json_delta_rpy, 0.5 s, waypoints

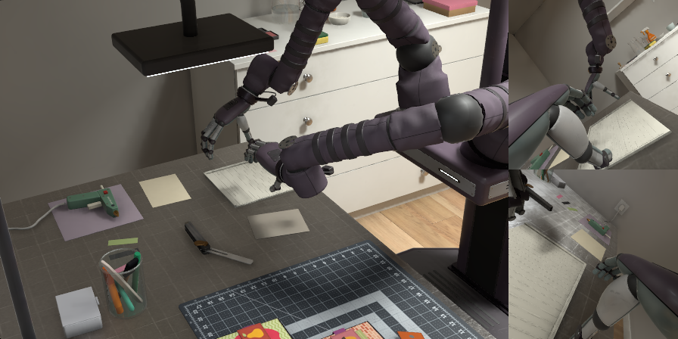R 579 -346 42, 4 0 -100, 100 -3 4, 114, tips 15 -24 137, 21 109 141, 4 109 141, -13 110 136, -28 111 118. L 577 -134 70, 1 -64 -77, -1 77 -64, 72, tips 15 1 140, 21 -85 141, 4 -86 140, -13 -86 136, -27 -89 121. Camera 1260 1219 923, -38 -79 -49, -89 45 -4

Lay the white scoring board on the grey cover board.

{"right": {"position": {"x": -0.4, "y": 2.1, "z": -23.3}, "thumb": {"thumb_x": 0.0, "thumb_y": 0.1, "thumb_z": 0.0}, "index": {"index_x": 0.0, "index_y": -0.1, "index_z": 0.0}, "ring": {"ring_x": 0.0, "ring_y": -0.1, "ring_z": 0.0}}, "left": {"position": {"x": 0.5, "y": -3.4, "z": -22.9}, "thumb": {"thumb_x": 0.2, "thumb_y": -0.4, "thumb_z": -0.2}, "index": {"index_x": 0.0, "index_y": -0.5, "index_z": 0.0}, "middle": {"middle_x": 0.0, "middle_y": -0.8, "middle_z": 0.0}, "ring": {"ring_x": 0.0, "ring_y": 0.2, "ring_z": 0.0}, "little": {"little_x": 0.0, "little_y": 0.1, "little_z": 0.0}}}
